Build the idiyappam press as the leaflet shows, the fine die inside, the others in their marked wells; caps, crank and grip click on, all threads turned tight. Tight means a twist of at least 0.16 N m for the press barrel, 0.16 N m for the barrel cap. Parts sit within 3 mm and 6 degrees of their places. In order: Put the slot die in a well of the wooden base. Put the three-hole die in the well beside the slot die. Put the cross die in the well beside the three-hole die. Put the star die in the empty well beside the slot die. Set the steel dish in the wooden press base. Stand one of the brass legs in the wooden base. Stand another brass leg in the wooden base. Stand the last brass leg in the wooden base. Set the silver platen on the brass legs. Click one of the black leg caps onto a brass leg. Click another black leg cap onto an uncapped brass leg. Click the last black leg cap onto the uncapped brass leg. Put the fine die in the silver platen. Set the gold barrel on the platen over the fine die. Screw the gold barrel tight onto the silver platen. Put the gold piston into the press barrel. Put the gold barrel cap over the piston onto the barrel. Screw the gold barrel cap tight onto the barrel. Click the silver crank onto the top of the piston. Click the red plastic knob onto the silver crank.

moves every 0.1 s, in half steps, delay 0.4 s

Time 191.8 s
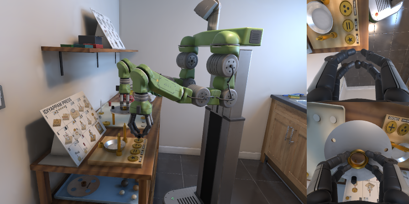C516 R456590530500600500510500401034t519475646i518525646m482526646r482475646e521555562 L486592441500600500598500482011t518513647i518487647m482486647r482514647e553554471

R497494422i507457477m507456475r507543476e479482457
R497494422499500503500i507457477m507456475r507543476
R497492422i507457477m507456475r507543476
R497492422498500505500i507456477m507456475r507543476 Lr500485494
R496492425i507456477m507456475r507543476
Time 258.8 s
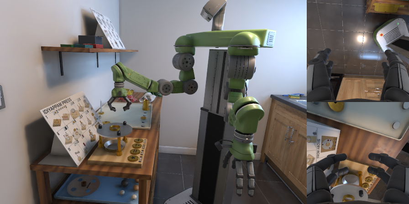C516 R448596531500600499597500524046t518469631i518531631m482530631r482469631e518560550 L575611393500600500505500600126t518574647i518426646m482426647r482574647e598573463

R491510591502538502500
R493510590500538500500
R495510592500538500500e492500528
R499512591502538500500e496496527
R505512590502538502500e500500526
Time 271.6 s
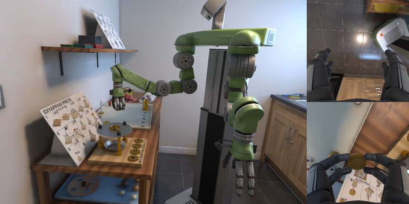C516 R444599543500600501545501411029t519476630i518521630m482521630r482477631e515562552 L575611393500600500505500600126t518574647i518426646m482426647r482574647e598573463

R512490392498482500500
R515492394498482500500
R515492394498482500500
R515494394498482500500
R516496400498484500500
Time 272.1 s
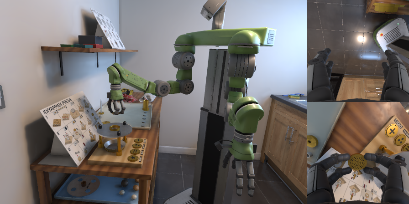C516 R446596511500600501560500420029t519476630i518521630m482521630r482477631e512560542 L575611393500600500505500600126t518574647i518426646m482426647r482574647e598573463

R516498412498486500500
R512498437498490502500
R506500464498492502500
R504500487
R502498498
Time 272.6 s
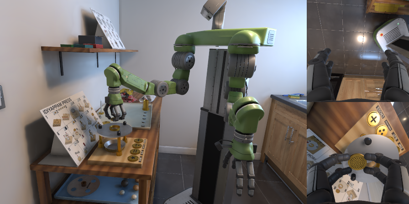C516 R450595483500600501572500431029t519476630i518521630m482521630r482477631e507558527 L575611393500600500505500600126t518574647i518426646m482426647r482574647e598573463

hold
hold
hold
hold
hold
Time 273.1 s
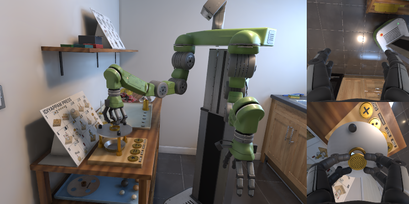C516 R452595473500600500576501435029t519476630i518521630m482521630r482477631e506558522 L576611393500600500505500600126t518574647i518426646m482426647r482574647e598573463

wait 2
Rt500504499
hold
R503500504500502500500
R503504504500504502500
R503510504498504502500
R503514504e502508502
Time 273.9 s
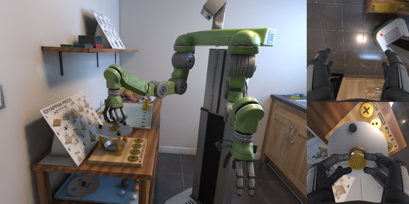C516 R451595473500600500576500435029t519476630i518521630m482521630r482477631e506558522 L576611393500600500505500600126t518574647i518426646m482426647r482574647e598573463

R503518504e502506502
R502518502e502508502
R502518502
R500508502
hold
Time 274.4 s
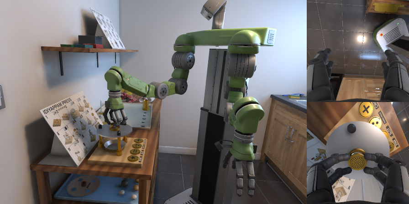C516 R452598473499600500575501433029t519477630i518521630m482521630r482477631e507560522 L576611393500600500505500600126t518574647i518426646m482426647r482574647e598573463

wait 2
Rt500502499i500494498m500495498r500507497
R500496502t500501500i500499500m500499500r500501500
R500494502t500499500i500501500m500501500r500499500
R500492502t500498500i500502500m500502500r500498500
R502484502t500497500i500503500m500503500r500497500
R503476504t500494500i500507500m500508500r500494500
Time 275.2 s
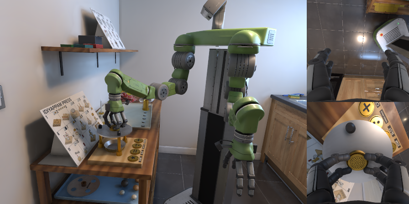C516 R452601473499600500575501433029t519477630i518521630m482521630r482477631e507562523 L576611393500600500505500600126t518574647i518426646m482426647r482574647e598573463

R503472504502500498500t500494500i500508500m500509500r500493499
R500474502m500507500
R500482502e496474499 Le500502498
Rr500499500
hold
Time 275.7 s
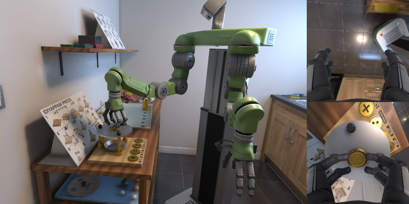C516 R452598473499600499575501433035t519473630i518524631m482524631r482474631e507560523 L576611393500600500505500600126t518574647i518426646m482426647r482574647e598573463

hold
Rt500500501
Rt500496506i500505505m500505505r500495505
Rt500485513i500519514m500519514r500482514
Rt499470516i500534516m500533516r500467516
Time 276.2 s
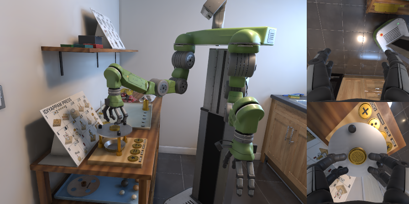C516 R452594473500600500574500433046t519469630i518531631m482531631r482469630e507555522 L576611393500600500505500600126t518574647i518426646m482426647r482574647e598573463

Rt499466511i500537511m500536511r500464511
Rt500472504i500525503m500526503r500474503
hold
Rt500494499i500503499m500503499
hold
R501498506t500503500i500498500m500497500r500503500
